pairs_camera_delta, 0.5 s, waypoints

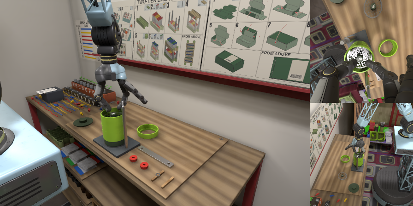R -166 12 795, 2 93 38, 92 -16 35, 22, tips 0 -24 176, 30 122 158, 0 22 178, -30 122 159. Base. Camera 1275, -2 -93 -38

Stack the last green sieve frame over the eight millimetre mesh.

position x=+1 y=-9 z=-3 rotation rx=-0.1 ry=-0.1 rz=+0.0 grip=+1 thumb thumb_x=+0 thumb_y=-2 thumb_z=+0 index index_x=+0 index_y=+2 index_z=-2 middle middle_x=+0 middle_y=+0 middle_z=+0 ring ring_x=+0 ring_y=+2 ring_z=-2 | base forward=+0 left=+0 turn_left=-0.1
